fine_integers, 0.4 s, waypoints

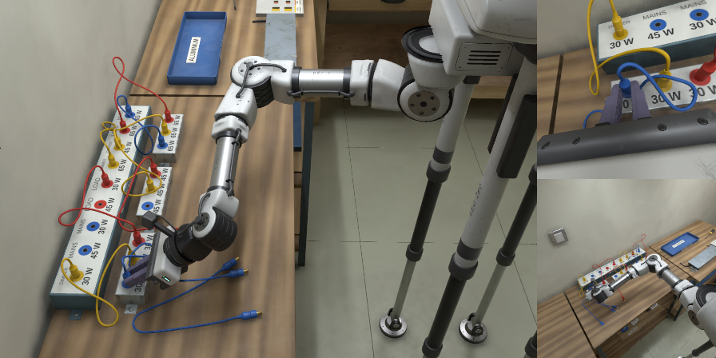R 821 289 877, 78 3 -62, 4 -100 0, 14. Base. Camera 516 976 1804, 3 -73 -69, -100 -4 -1
82147,28901,87723,-28123,-515,-13566,1440,0,0,0

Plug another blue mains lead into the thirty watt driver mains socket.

82199,28901,85815,-28335,-566,-13172,49,-1,4,1
